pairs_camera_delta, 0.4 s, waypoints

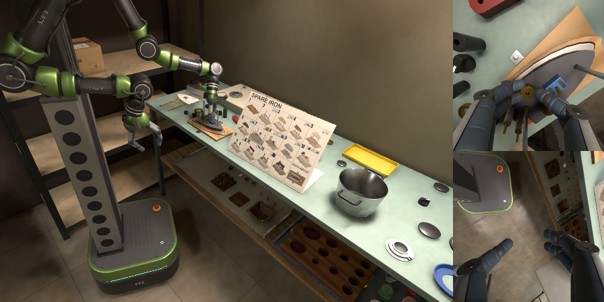R -296 -25 1057, 25 72 65, 91 -41 11, 49, tips 0 -34 146, 12 32 147, -12 32 147. L -82 -191 1486, -4 81 58, -11 58 -81, 13, tips 0 16 144, 12 -13 146, -12 -15 146. Base. Camera 775, 4 -81 -59

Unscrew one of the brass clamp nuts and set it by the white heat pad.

R: position x=+0 y=+0 z=+0 grip=+1 thumb thumb_x=+0 thumb_y=+0 thumb_z=+0 index index_x=+0 index_y=+0 index_z=+0 middle middle_x=+0 middle_y=+0 middle_z=+0 | L: position x=-1 y=-1 z=+0 rotation rx=-2.1 ry=+40.0 rz=+28.6 grip=+3 thumb thumb_x=+0 thumb_y=+1 thumb_z=+0 index index_x=+0 index_y=-1 index_z=+0 middle middle_x=+0 middle_y=-1 middle_z=+0
